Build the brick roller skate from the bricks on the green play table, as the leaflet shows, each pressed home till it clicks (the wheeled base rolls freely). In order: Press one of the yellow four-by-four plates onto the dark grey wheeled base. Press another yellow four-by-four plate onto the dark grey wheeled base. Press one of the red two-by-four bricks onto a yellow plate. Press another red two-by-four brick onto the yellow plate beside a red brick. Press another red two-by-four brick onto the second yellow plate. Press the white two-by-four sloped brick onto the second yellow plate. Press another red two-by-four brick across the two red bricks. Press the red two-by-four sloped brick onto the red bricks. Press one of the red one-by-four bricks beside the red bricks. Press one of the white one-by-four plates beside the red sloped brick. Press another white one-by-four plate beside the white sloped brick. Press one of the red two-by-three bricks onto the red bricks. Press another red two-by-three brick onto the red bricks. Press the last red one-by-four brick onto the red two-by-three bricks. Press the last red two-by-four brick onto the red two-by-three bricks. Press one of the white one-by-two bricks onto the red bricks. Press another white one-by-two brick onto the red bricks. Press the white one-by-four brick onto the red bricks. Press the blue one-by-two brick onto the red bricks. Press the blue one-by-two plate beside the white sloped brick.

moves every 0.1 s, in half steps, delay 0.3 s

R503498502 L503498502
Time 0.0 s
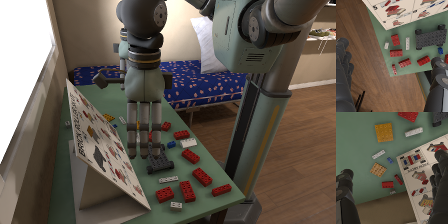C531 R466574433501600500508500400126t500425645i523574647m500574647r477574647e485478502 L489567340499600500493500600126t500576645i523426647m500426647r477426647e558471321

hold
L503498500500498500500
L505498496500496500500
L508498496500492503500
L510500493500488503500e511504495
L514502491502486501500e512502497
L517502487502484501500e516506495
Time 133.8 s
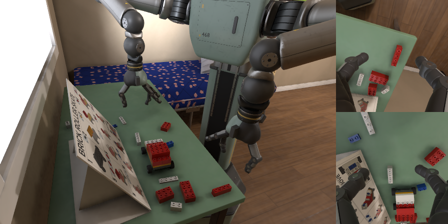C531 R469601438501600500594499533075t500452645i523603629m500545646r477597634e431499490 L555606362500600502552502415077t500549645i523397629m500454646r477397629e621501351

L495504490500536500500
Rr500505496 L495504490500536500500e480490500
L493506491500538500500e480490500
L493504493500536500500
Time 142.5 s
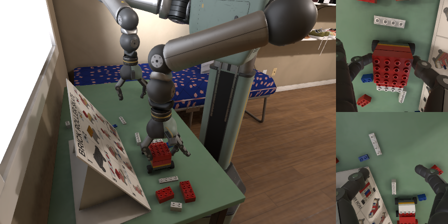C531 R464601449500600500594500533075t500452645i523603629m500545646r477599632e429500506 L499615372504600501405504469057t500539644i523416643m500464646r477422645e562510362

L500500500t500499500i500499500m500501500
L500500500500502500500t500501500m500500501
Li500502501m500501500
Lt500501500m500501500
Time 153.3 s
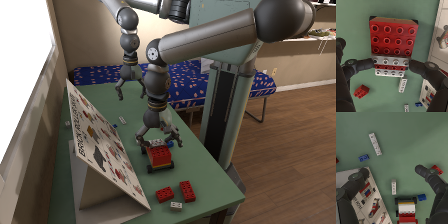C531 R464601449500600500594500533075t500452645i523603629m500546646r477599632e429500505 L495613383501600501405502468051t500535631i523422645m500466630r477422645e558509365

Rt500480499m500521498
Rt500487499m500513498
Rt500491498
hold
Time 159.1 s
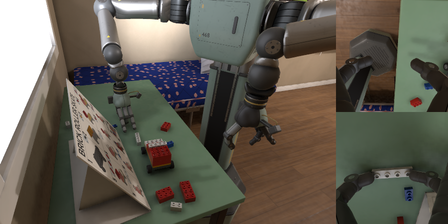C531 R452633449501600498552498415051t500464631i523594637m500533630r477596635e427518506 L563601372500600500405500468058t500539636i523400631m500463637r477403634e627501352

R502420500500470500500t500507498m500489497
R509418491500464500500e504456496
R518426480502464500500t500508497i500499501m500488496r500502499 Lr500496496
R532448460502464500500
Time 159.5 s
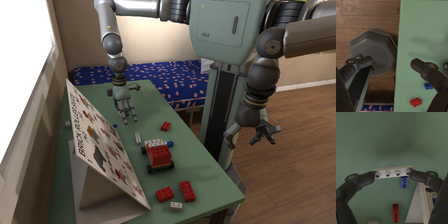C531 R452622449502600498561497421051t500464631i523596635m500533631r477594637e427514510 L563601372500600500405500468058t500539636i523400631m500463637r477402633e627501352

R544472443502464500500t500509497i500498502m500486496r500501499 Lr500496497
R549488433500464500500t500510497m500485495 Lr500498498
R550498435500464500500i500498501m500484495r500498502 Lr500497497
R554500434500464500500t500511496i500498501m500483494r500496503e520490405
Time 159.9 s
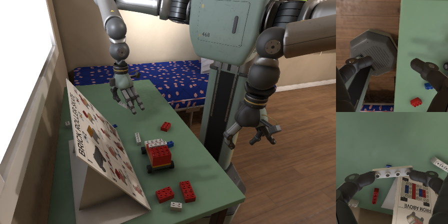C531 R457608442502600499580497440051t500465631i523596635m500533631r477594636e428506506 L563601372500600500405500468058t500539636i523400631m500463637r477401632e627501352

R552498434500464500500t500512496i500497502r500497502
R551498432498464500500i500494504m500482493r500499501
R552500434500464498500
R550498435500464500500t500514495i500495503m500480493r500502499
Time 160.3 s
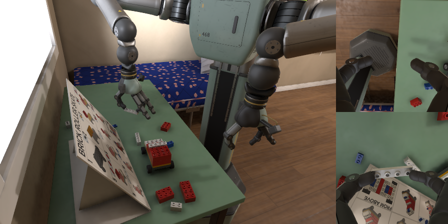C531 R467608427502600500593498465051t500464631i523592637m500533631r477591638e431504487 L563601372500600500405500468058t500539636i523400631m500463637r477398629e627501352

R552500434500464500500
R552500434498464500500t500515494i500496502m500479492r500499500e545494427
R552498434498464500500
R550500437500464500500i500496502r500497502
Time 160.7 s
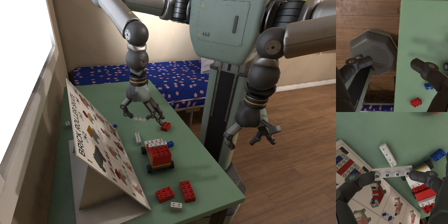C531 R478608413502600501600498492051t500464631i523587641m500533631r477591639e438503468 L563601372500600500405500468058t500539636i523400631m500463637r477398629e627501352

R548508441500466498500i500496502r500494503
R535522454500470498500
R519532474498478500500i500496502r500496502
R507524491498488500500r500496502
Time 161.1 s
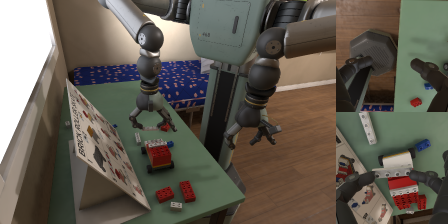C531 R489608398502600502598498519051t500464631i523583643m500533631r477589640e448502453 L563601372500600500405500468058t500539636i523400631m500463637r477398629e627501352

Rr500495502
hold
hold
R500506502
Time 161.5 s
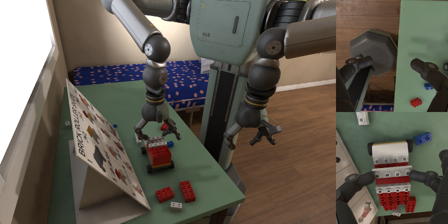C531 R493613392502600502595497533051t500464631i523579645m500533631r477582643e455506445 L563601372500600500405500468058t500539636i523400631m500463637r477398629e627501352

R498516500502502498500
R500516498
R500510498
hold
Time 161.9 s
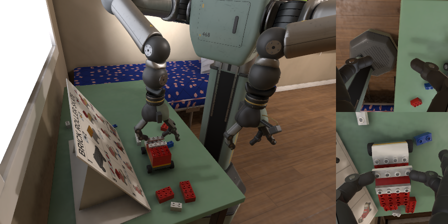C531 R493615392503600501595497532051t500464631i523579645m500533631r477578645e455506445 L563601372500600500405500468058t500539636i523400631m500463637r477398629e627501352

hold
hold
R500498502
hold
R500500500
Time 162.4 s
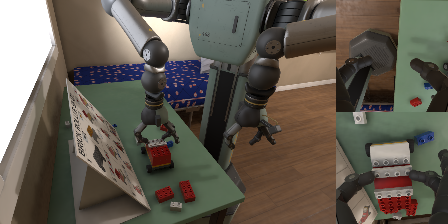C531 R493617392503600502595496532051t500464631i523579645m500533631r477578645e455508444 L563601372500600500405500468058t500539636i523400631m500463637r477398629e627501352

R500500500502500502500
R500502502
R500506502
hold
hold
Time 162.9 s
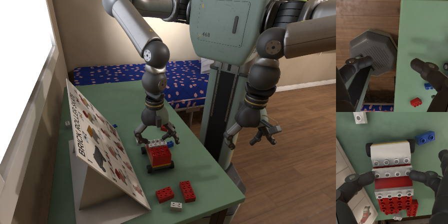C531 R493617391503600503595496532051t500464631i523579645m500533631r477578645e456508444 L563601372500600500405500468058t500539636i523400631m500463637r477398629e627501352

hold
hold
hold
R500506504
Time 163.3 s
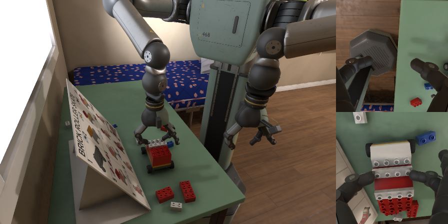C531 R493617391503600503595497532051t500464631i523579645m500533631r477578645e456509443 L563601372500600500405500468058t500539636i523400631m500463637r477398629e627501352

R498512504
R499518506
R499520506
hold
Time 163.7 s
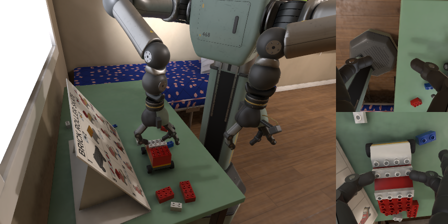C531 R493618391503600503595497532051t500464631i523579645m500533631r477578645e456509443 L563601372500600500405500468058t500539636i523400631m500463637r477398629e627501352

hold
R499514506
hold
hold
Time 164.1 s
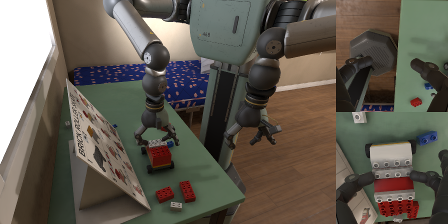C531 R493619391503600503595497532051t500464631i523579645m500534630r477578645e456510443 L563601372500600500405500468058t500539636i523400631m500463637r477398629e627501352

hold
hold
hold
hold
hold
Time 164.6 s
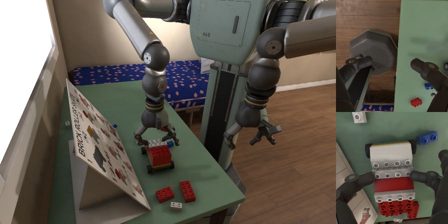C531 R493619391503600503595497532052t500465631i523579645m500534630r477578645e456510443 L563601372500600500405500468058t500539636i523400631m500463637r477398629e627501352

hold
hold
Ri500499500m500479494r500499500
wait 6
R499514506500500500500
hold
hold
hold
R501508506t500509497m500487498
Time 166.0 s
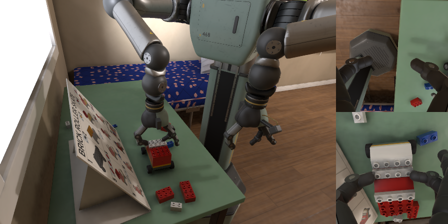C531 R493619391503600502595497532052t500465631i523577645m500534630r477577645e456510443 L563601372500600500405500468058t500539636i523400631m500463637r477398629e627501352

R501504506t500502500m500497500
R502500504t500499501m500500501
R502494504m500501502
R502492504t500499502m500502503
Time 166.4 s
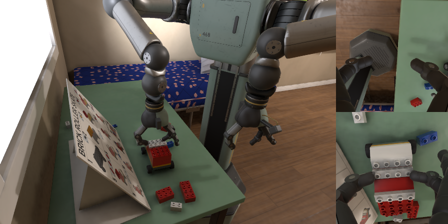C531 R493619391503600503595496532051t500464631i523577645m500534630r477577645e456510444 L563601372500600500405500468058t500539636i523400631m500463637r477398629e627501352

R500490504t500499502m500502503e504488498
R500488502t500498504i500509495m500503505r500510496
R500486504i500514492r500516491
R501476512500496500500i500514492m500501503r500514492
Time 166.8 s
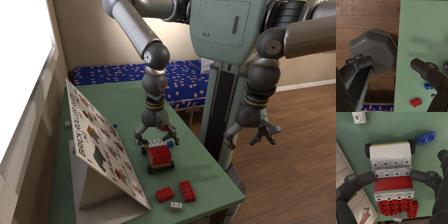C531 R494618391503600503595496532054t500463632i523577645m500535632r477577645e456509444 L563601372500600500405500468058t500539636i523400631m500463637r477398629e627501352

R502466524498490500500i500512492r500513491
R509472545498478500500i500510493r500509493
R513488565500466500500i500508494r500508494
R516500575500462500500i500506496r500505496
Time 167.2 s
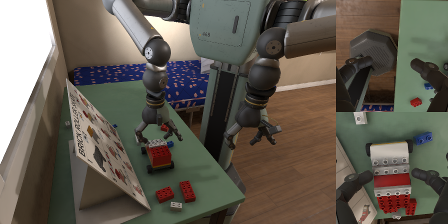C531 R494614392503600503594496533059t500461636i523589639m500538637r477590638e456506444 L563601372500600500405500468058t500539636i523400631m500463637r477398629e627501352

R516504575498462500500i500504497
R514506577500462500500r500502498
R514508575500462500500i500501499e488492517
R516508575500462500500
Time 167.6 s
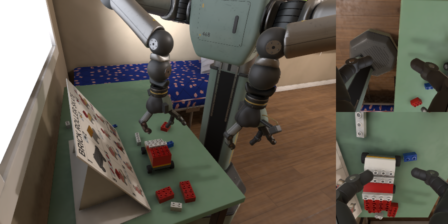C531 R496611404502600503585497553058t500461636i523600631m500538637r477600631e451502450 L563601372500600500405500468058t500539636i523400631m500463637r477398629e627501352

R516506575500462500500i500503497
R514508575500462500500
R513514571500464500500
R512526557500468500500i500503497
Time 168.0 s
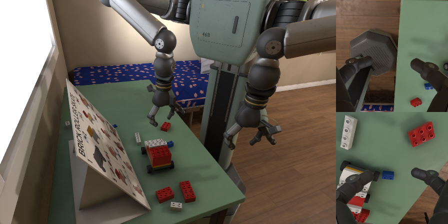C531 R500613421501600502566497575058t500462636i523601631m500537637r477602629e448500454 L563601372500600500405500468058t500539636i523400631m500463637r477398629e627501352

R508534541500472500500
R504524524500484500500
hold
R500500502
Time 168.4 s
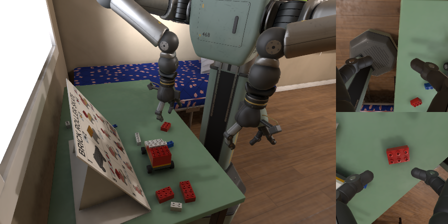C531 R503616435501600502544498590058t500462636i523600631m500537637r477602629e446503456 L563601372500600500405500468058t500539636i523400631m500463637r477398629e627501352

hold
Rt500502498i500502498m500498498
Rt500505493m500494493
Rt500508494
Rt500508495m500495496
R500500502t500501498m500496499
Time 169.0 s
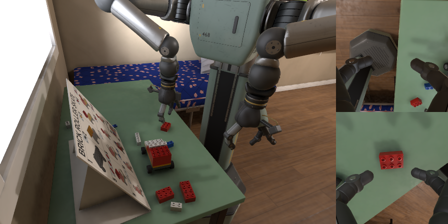C531 R503619438500600502537498593057t500462635i523600631m500537637r477602629e445505456 L563601372500600500405500468058t500539636i523400631m500463637r477398629e627501352

Rm500495500
Rt500499501
Rt500501501m500498500
Rt500503501
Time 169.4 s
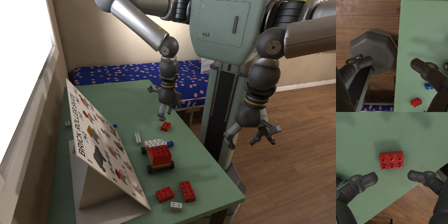C531 R503620438500600502537498593043t500470628i523599632m500530631r477602629e445505456 L563601372500600500405500468058t500539636i523400631m500463637r477398629e627501352

Rt500503500i500504496
hold
hold
R500518502
R498538504500498498500e503526494
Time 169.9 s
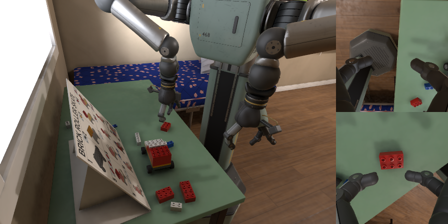C531 R503620438500600502537498593039t500470629i523600632m500527631r477602629e445505456 L563601372500600500405500468058t500539636i523400631m500463637r477398629e627501352

R498544504e503532494
R500540502
R502532504500500500500
R500524504
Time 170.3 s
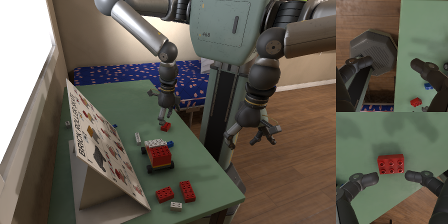C531 R503625438501600503537497593038t500471629i523600632m500527631r477602629e446508455 L563601372500600500405500468058t500539636i523400631m500463637r477398629e627501352

hold
R500510504i500503497m500499500
Ri500502498m500496499r500500501
Rt500501501i500501499m500494498r500498502
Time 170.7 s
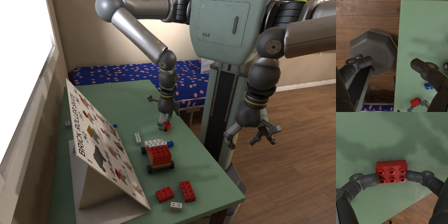C531 R503631438501600502537498593039t500472627i523600632m500528630r477602629e446514454 L563601372500600500405500468058t500539636i523400631m500463637r477398629e627501352

Ri500500499m500494499r500496503
Ri500500499r500494505
Ri500501499
Ri500502498
